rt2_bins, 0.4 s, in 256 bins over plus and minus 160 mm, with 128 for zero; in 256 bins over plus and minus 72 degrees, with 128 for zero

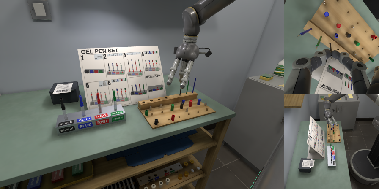R 569 -386 131, -2 5 -100, -38 93 6, 0, tips 0 -14 177, 30 125 157, 0 9 177, -30 125 157. Camera 169 194 389, 69 -56 -46, -62 -79 3

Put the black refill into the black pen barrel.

0 128 128 133 128 128 128 255 128 129 127 128 128 128 128 128 128 128 128 128
